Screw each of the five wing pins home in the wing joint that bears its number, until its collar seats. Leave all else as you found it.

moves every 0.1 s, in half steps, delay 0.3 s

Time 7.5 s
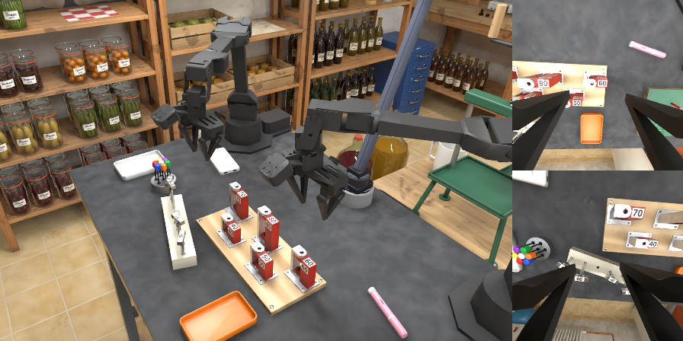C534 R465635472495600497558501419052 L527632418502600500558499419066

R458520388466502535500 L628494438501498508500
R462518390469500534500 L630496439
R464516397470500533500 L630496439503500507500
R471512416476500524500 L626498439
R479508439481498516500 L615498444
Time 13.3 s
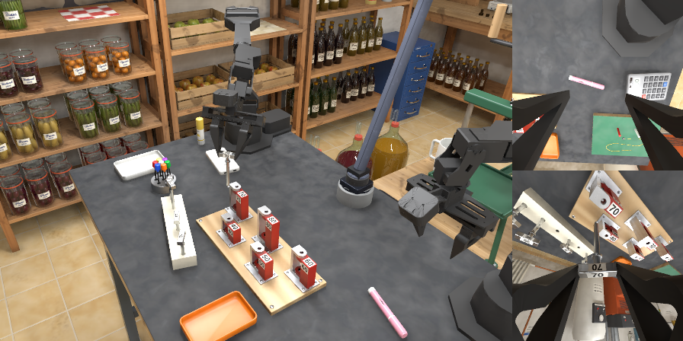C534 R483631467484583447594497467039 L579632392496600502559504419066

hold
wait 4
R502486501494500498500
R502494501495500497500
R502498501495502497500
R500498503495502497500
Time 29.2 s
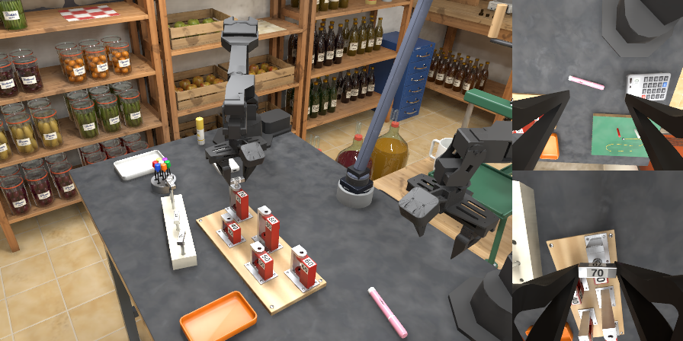C534 R487655472501600496593501537040 L580632392497600502559504419066

R500484497494540501500
R500484497496540499500
R498482496496542499500
R499482494496544499500
R499482494496544499500
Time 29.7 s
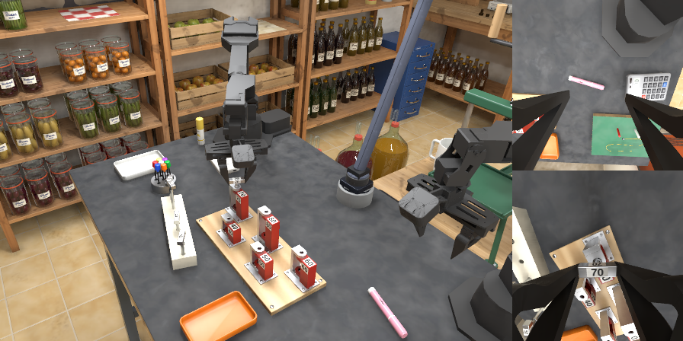C534 R487655472500600496600501509040 L580632392497600502559504419066

R499484494496544499500
R499484494496544499500
R500484493496546499500
R500484493496546499500
R500484493496534499500
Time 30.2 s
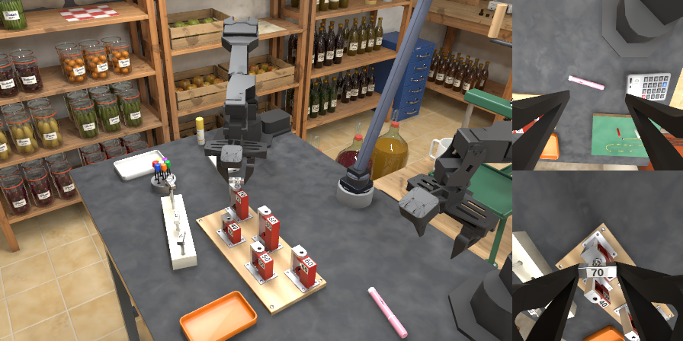C534 R487655472499600496598501482040 L580632392497600502559504419066

hold
hold
R501484491496508499510
R501484491496502499512
hold
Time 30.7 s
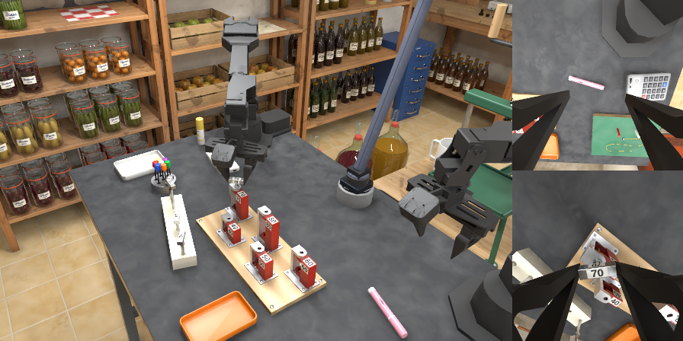C534 R487655472498600496593501463040 L580632392497600502559504419066

R500482493496494499500
R500458493493496500500
R500434493490498500500
R492422490489504502500
R481422485487512505500
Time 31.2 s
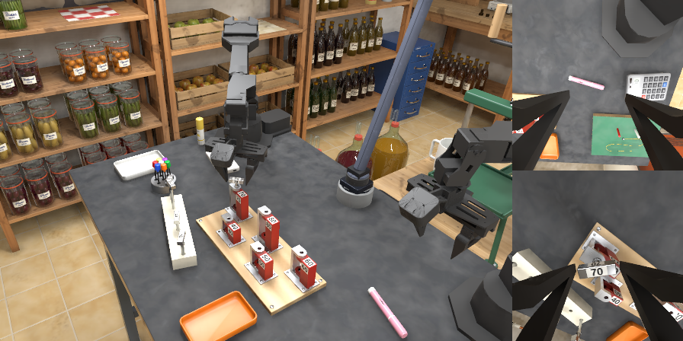C534 R487655472498600496592500461052 L580632392497600502559504419066

R470446477484522509500
R458472469485530511500
R454482465484536513500
R450486463484536513500
R450488463484536513500
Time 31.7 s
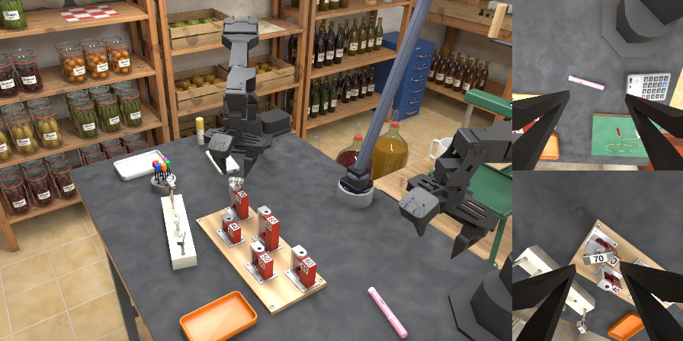C534 R485648471496600494591501458052 L580632392497600502559504419066

R452486464483536515500
R452484464483538515500
R453484462483538515500
R453482462481536513500
R452484464483536515500
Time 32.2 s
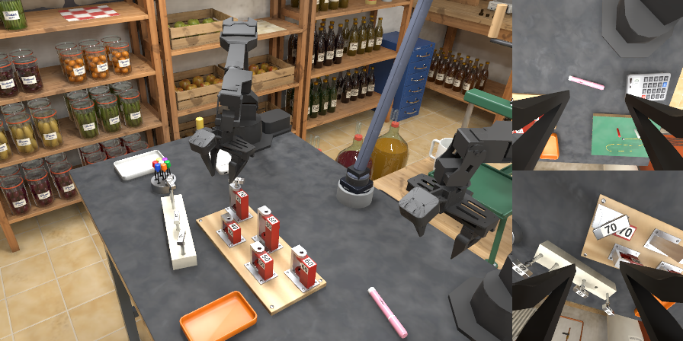C534 R478648466486599490578504438052 L580632392497600502559504419066

R451482466483536515500
R450482467485538514500
R450484467484538513500
R448486469485538514500
R450490470484538516500
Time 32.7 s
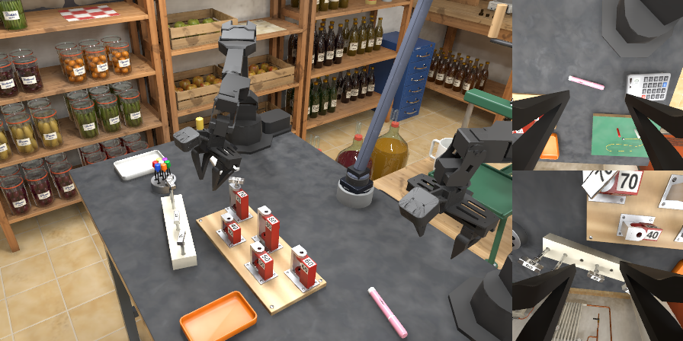C534 R468648460473595486556504418052 L580632392497600502559504419066

R453494470484536516500
R451504469484536516500
R451514466484536513500
R450522467484536513500
R455524471484534513500
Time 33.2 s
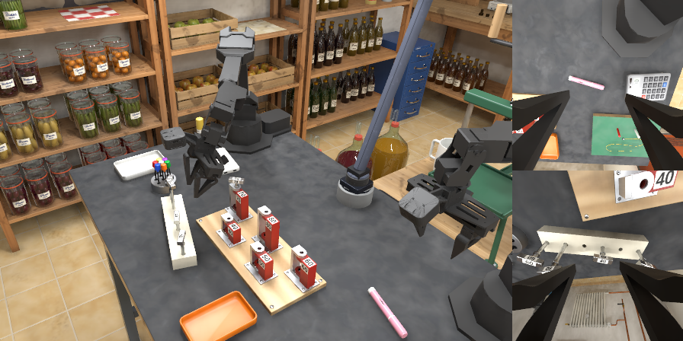C534 R460649455461591487532500405052 L580632392497600502559504419066

R464522475488524511500
R475518480
R484506484
R489494488493502503500
hold
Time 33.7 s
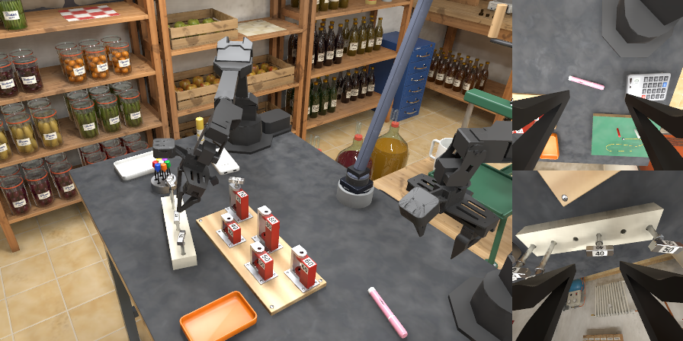C534 R452655451452587491510495401052 L580632392497600502559504419066

hold
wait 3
R492498494496500502500
R491512496498498503500
R490522498
R490526500
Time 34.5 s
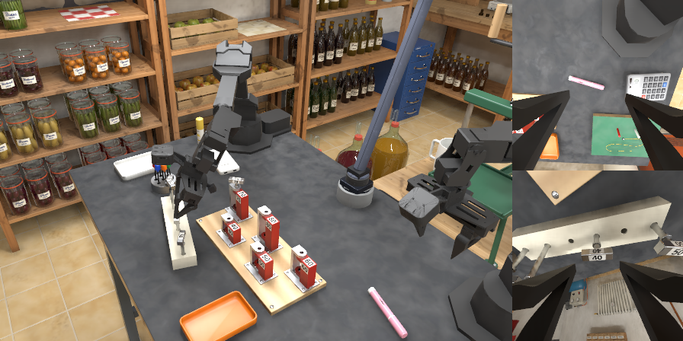C534 R450659449450586492506494400052 L580632392497600502559504419066

R491522499
R492516497
hold
hold
R496494499
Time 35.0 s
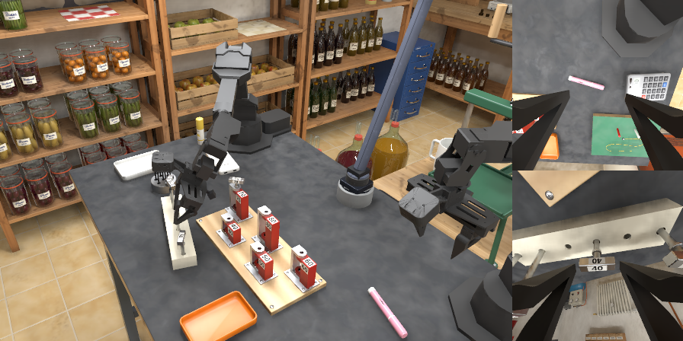C534 R450664449450586492507494400052 L580632392497600502559504419066

R496492499497500500480
hold
hold
hold
hold
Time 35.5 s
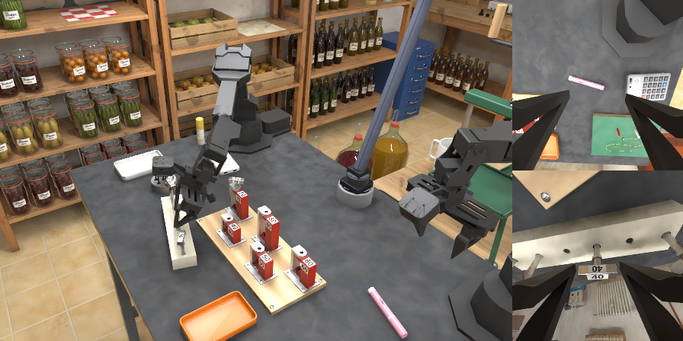C534 R450666449450586492507495400050 L580632392497600502559504419066

hold
hold
R495488497497500500490
hold
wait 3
R496462495493500500500
